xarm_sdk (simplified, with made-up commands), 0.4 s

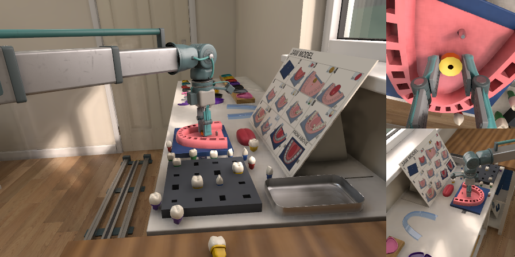R 524 -602 44, 0 0 -100, -93 -38 0, 26. Base. Camera -227 -573 338, 93 1 -36, -1 -100 -6
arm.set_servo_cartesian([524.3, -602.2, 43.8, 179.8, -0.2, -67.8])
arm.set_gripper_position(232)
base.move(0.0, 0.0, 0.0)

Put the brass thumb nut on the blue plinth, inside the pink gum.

arm.set_servo_cartesian([524.0, -602.0, 43.1, 180.2, -0.5, -87.4])
arm.set_gripper_position(189)
